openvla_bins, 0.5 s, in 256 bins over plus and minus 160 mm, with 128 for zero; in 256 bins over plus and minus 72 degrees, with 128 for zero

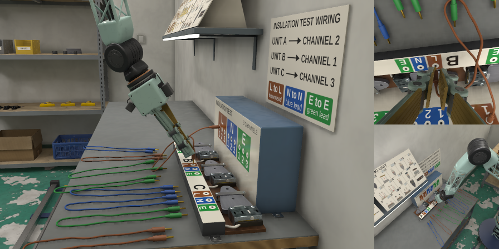R -1 74 1015, 53 81 23, 10 -33 94, 11. Base. Camera 404, 1 -97 -24

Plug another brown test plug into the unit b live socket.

129 147 132 128 128 128 0 128 128 128
